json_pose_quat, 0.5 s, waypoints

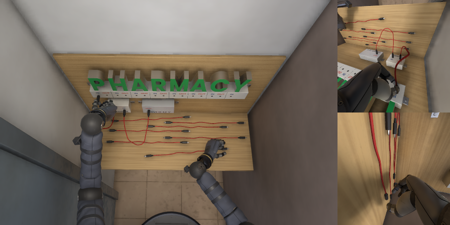R 531 -238 29, 12 -81 -57, 99 11 6, 17, tips 15 24 125, 16 69 125, 6 44 74, -10 40 66, -21 39 59. L 639 313 299, 81 46 -36, 1 61 79, 0, tips 16 -36 124, 16 -54 125, 6 -44 69, -9 -41 61, -21 -40 55. Base. Camera 190 21 1287, 39 0 -92, 2 -100 0
{"right": {"position": [0.531, -0.238, 0.029], "rotation": [0.361, 0.603, 0.650, -0.287], "gripper": 0.017, "thumb": [0.015, 0.024, 0.125], "index": [0.016, 0.069, 0.125], "middle": [0.006, 0.044, 0.074], "ring": [-0.010, 0.040, 0.066], "little": [-0.021, 0.039, 0.059]}, "left": {"position": [0.639, 0.313, 0.299], "rotation": [0.408, 0.205, 0.799, 0.392], "gripper": 0.000, "thumb": [0.016, -0.036, 0.124], "index": [0.016, -0.054, 0.125], "middle": [0.006, -0.044, 0.069], "ring": [-0.009, -0.041, 0.061], "little": [-0.021, -0.040, 0.055]}, "base": [0.000, 0.000, 0.000]}

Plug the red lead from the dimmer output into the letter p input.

{"right": {"position": [0.533, -0.237, 0.028], "rotation": [0.361, 0.603, 0.651, -0.288], "gripper": 0.018, "index": [0.015, 0.070, 0.126], "middle": [0.006, 0.043, 0.074], "ring": [-0.010, 0.040, 0.065]}, "left": {"position": [0.651, 0.311, 0.295], "rotation": [0.412, 0.208, 0.797, 0.391], "thumb": [0.016, -0.043, 0.122], "index": [0.017, -0.048, 0.123], "middle": [0.006, -0.044, 0.068], "ring": [-0.010, -0.041, 0.060]}, "base": [0.000, 0.000, -0.001]}
